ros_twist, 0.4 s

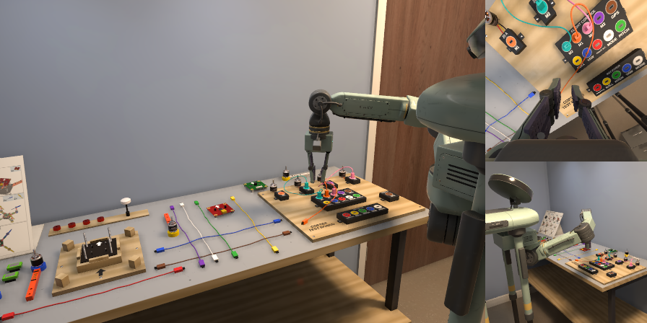R 680 29 141, 1 0 -100, -64 -77 0, 19. Base. Camera -172 634 539, 88 -35 -31, -38 -92 -5

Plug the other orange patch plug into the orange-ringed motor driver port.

twist: {linear: {x: -0.084, y: 0.109, z: -0.129}, angular: {x: 0.00, y: -0.01, z: -0.91}}
gripper: {position: 0.019}
cmd_vel: {linear: {x: 0.000, y: 0.000}, angular: {z: 0.000}}
